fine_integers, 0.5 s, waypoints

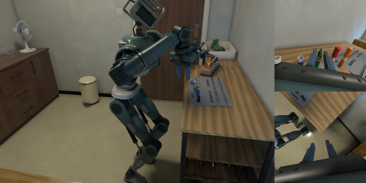R 369 -335 1112, 8 15 -99, 91 -42 1, 36. L 484 597 926, 86 -50 -10, -50 -86 0, 24. Base. Camera 488 -1220 1486, -33 83 -45, 93 35 -5
36897,-33527,111186,-25628,-16427,-2268,3618,48398,59739,92556,20322,-5517,18354,2364,0,0,0

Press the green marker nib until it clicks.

36894,-33529,111186,-25629,-16426,-2268,3617,45738,61261,93324,21077,-5390,17921,2816,-3,2,0
